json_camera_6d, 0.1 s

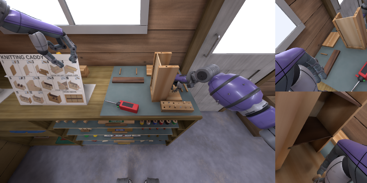R 236 -15 600, 0 65 76, -50 -65 56, 1, tips 15 35 125, 16 58 126, 6 44 68, -10 42 60. L -242 -104 310, 0 66 75, -58 61 -54, 24, tips 15 -27 124, 24 -66 125, 7 -67 125, -10 -40 66. Base. Head 0 49. Camera 500, 0 -66 -75
{"right": {"position": [0.236, -0.015, 0.600], "rotation": [-0.864, 0.382, -0.327, -0.503, -0.654, 0.565], "gripper": 0.001, "thumb": [0.015, 0.035, 0.125], "index": [0.016, 0.058, 0.126], "middle": [0.006, 0.044, 0.068], "ring": [-0.010, 0.042, 0.060]}, "left": {"position": [-0.242, -0.104, 0.310], "rotation": [0.816, 0.435, -0.381, -0.579, 0.614, -0.537], "gripper": 0.024, "thumb": [0.015, -0.027, 0.124], "index": [0.024, -0.066, 0.125], "middle": [0.007, -0.067, 0.125], "ring": [-0.010, -0.040, 0.066]}, "base": [0.000, 0.000, 0.000], "head": [0.000, 0.855]}

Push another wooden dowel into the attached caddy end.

{"right": {"position": [0.236, -0.015, 0.600], "rotation": [-0.864, 0.382, -0.327, -0.503, -0.655, 0.564], "gripper": 0.007, "thumb": [0.015, 0.031, 0.125], "index": [0.015, 0.063, 0.126], "middle": [0.006, 0.043, 0.071], "ring": [-0.010, 0.041, 0.063]}, "left": {"position": [-0.242, -0.104, 0.310], "rotation": [0.816, 0.435, -0.381, -0.579, 0.614, -0.537], "gripper": 0.024, "thumb": [0.015, -0.028, 0.124], "index": [0.024, -0.066, 0.125], "middle": [0.007, -0.067, 0.125], "ring": [-0.010, -0.040, 0.066]}, "base": [0.000, 0.000, 0.000], "head": [-0.002, 0.852]}
